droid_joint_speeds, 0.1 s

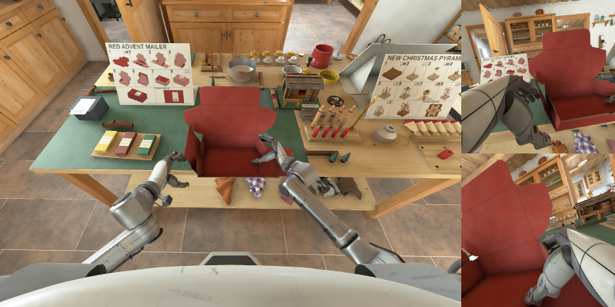R joints 4 27 -33 100 23 -11 62, 600 -108 796, 29 84 -46, 95 -18 27, 95, tips 10 -3 134, 24 109 135, 6 107 135, -12 102 131. L joints -11 40 -40 131 -24 -41 84, 456 167 850, 39 -47 -79, -92 -16 -36, 79, tips 11 -4 134, 24 -98 135, 6 -99 135, -11 -100 132. Torso joints 740. Base. Head 0 54. Camera 123 1 1429, 58 0 -81, 0 -100 0

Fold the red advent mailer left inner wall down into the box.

[0.00, 0.00, 0.00, 0.01, 0.00, 0.00, 0.00, 0.07, 0.000, 0.000, 0.000, 0.000, 0.000, 0.000, 0.000, 0.000, 0.000, 0.000, 0.000, 0.000, -0.18, -0.78, 0.10, -0.26, -0.58, 0.03, 0.25, 0.24, 0.000, 0.000, 0.000, 0.000, 0.000, 0.000, 0.000, 0.000, 0.000, 0.000, 0.000, 0.000, -0.001, 0.000, 0.000, 0.00, 0.00, 0.00]
